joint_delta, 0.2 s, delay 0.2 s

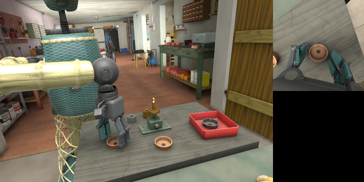R joints 97 17 86 107 -84 -86 -41, 620 135 34, 0 0 -100, -77 -64 0, 74. Torso joints 485. Camera 1110 90 362, -91 26 -33, 30 95 -8

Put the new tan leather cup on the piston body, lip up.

R496499491501493509501500
